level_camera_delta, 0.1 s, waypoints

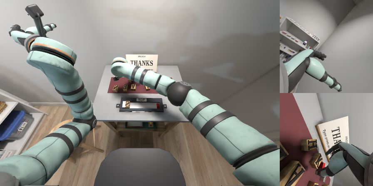R -5 454 436, 52 85 -4, 8 0 100, 34, tips 12 8 104, 12 71 106, 6 37 63. L -334 131 342, -21 3 98, 98 0 21, 81, tips 13 10 103, 18 -89 104, 3 -89 105. Base. Head 0 45. Camera 500, 0 83 56, 100 0 0

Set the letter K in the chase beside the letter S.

R505510500500500500501t500500500i500500500m500500499 L500500500500500500500 B500500500 E505500
